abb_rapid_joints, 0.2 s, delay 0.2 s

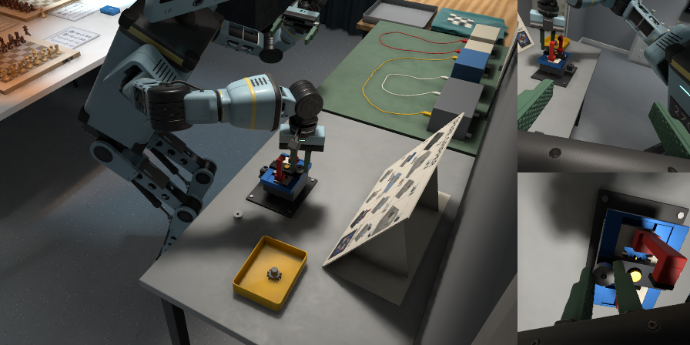R joints -21 128 53 86 -68 86 -70, 556 -393 108, 0 0 -100, -100 -9 0, 22. L joints 91 23 -20 102 -62 86 -30, 462 67 261, -27 -94 -21, -96 27 4, 110. Torso joints 324. Base. Camera 610 -1293 870, -13 74 -66, 98 18 0
T_ROB_R: MoveAbsJ [-20.5,127.6,53.4,85.6,-68.0,86.0,-69.7], vmax, fine, tool0;
T_ROB_R: g_MoveTo 22.3;
T_ROB_L: MoveAbsJ [90.7,23.1,-20.2,101.7,-61.9,85.5,-29.9], vmax, fine, tool0;
T_ROB_L: g_MoveTo 110.0;
Set_torso [323.9];
Set_base [0.0,0.0,0.0];

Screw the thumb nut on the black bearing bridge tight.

T_ROB_R: MoveAbsJ [-18.4,128.9,49.6,85.5,-66.1,84.1,-18.4], vmax, fine, tool0;
T_ROB_R: g_MoveTo 14.5;
T_ROB_L: MoveAbsJ [90.7,23.1,-20.2,101.6,-62.0,85.5,-30.0], vmax, fine, tool0;
Set_base [-0.2,0.1,0.0];
